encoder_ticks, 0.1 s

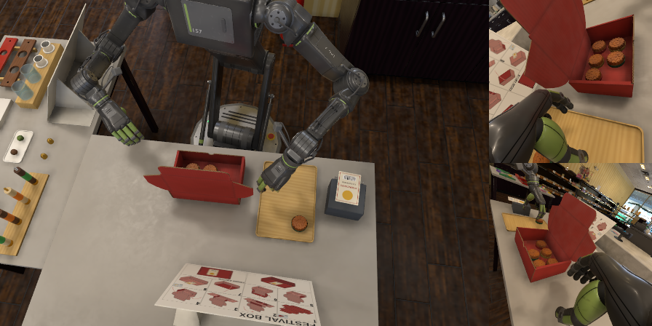R joints 16 40 -7 113 79 -76 -20, 428 -182 956, -3 32 -95, 63 74 23, 57, tips 15 11 124, 21 83 125, 4 83 125, -12 83 121, -27 85 109. L joints 23 58 -23 102 73 -71 -15, 444 315 892, -15 2 -99, -78 62 13, 75, tips 15 -2 125, 24 -92 125, 6 -92 125, -10 -40 66, -21 -39 60. Torso joints 459. Base. Camera 917 401 2011, -41 -16 -90, -29 96 -4
2234,2499,1964,3333,2942,1180,1822,57,15,11,124,21,83,125,4,83,125,-12,83,121,-27,85,109,2309,2706,1783,3211,2882,1237,1879,75,15,-2,125,24,-92,125,6,-92,125,-10,-40,66,-21,-39,60,459,0,0,2048

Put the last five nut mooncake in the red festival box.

2234,2499,1964,3334,2942,1180,1822,57,15,11,124,21,83,125,4,83,125,-12,82,122,-27,85,109,2354,2697,1787,3091,2904,1236,1774,75,15,-2,125,24,-91,125,6,-91,125,-10,-40,65,-21,-39,60,459,0,0,2048
